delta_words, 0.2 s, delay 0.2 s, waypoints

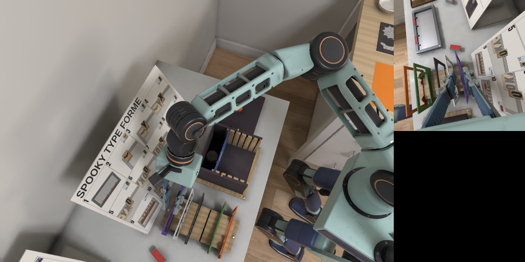R -77 741 111, -18 87 -46, -93 0 36, 20. Base. Camera 892, -1 91 40, 100 1 0

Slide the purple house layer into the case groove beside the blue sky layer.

R down 14 tipaway 0 B499500500
